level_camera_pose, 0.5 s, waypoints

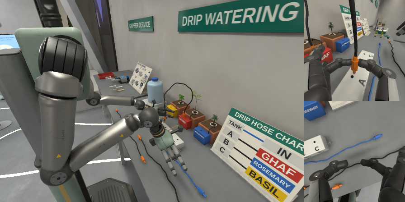R 84 515 472, 45 89 7, 16 0 -99, 28, tips 0 -24 129, 23 102 129, 0 22 130, -23 103 129. L 77 542 785, 77 14 -62, -62 0 -78, 10, tips 0 16 128, 23 -79 145, 0 -12 129, -23 -78 145. Base. Camera 1452, -1 46 89, 100 3 0
R521629368545589507516500401028t500500500i500500500m500500500r500500500 L519636446577514438438500422010t500500500i500500500m500500500r500500500 B500500500

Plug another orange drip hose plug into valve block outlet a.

R521629368545589507516500401027 L521636444576513437436499423000t500487490i500501501m500517492r500499500
